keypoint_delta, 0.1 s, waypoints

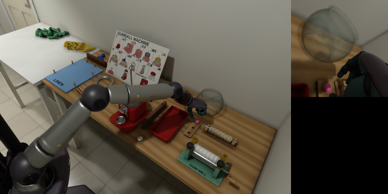R 267 757 700, 18 98 -11, 95 -14 29, 21, tips 15 22 124, 15 72 126, 7 43 74, -10 40 66, -21 39 60. Base. Camera 823, 0 67 74, 100 0 0

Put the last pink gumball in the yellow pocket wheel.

R505531497505500501496501499t500500500i500501500m500500500r500500498l500500500 B501499500
